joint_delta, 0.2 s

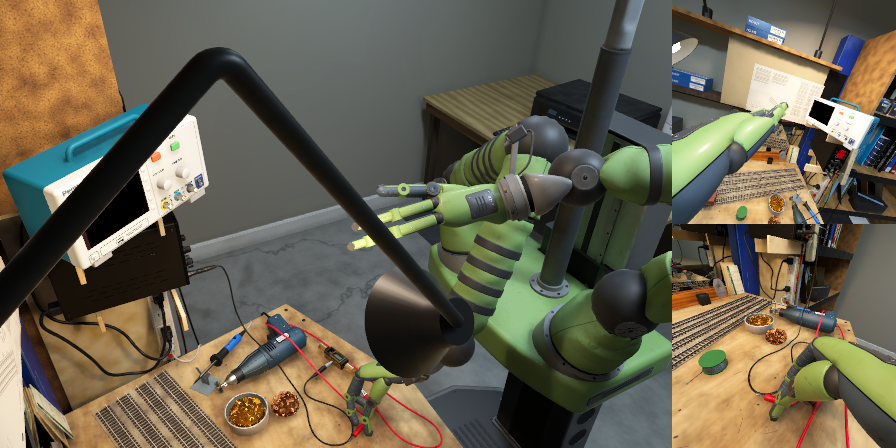R joints -76 64 -34 111 -47 35 166, 523 99 915, 38 18 -91, 43 -90 0, 4, tips 16 27 146, 15 57 144, 6 34 82. L joints -38 -22 -9 131 -51 16 88, 462 92 1365, 33 -72 -61, -94 -26 -20, 31, tips 63 -122 85, 27 -162 112, 4 -174 119. Torso joints 519. Camera 871 675 1848, -37 -73 -57, -89 45 0

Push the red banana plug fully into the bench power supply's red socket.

R493511492499516490491496t499504499i500495500m500499499 L501500500501500499500501t500500500i500500500m500500500
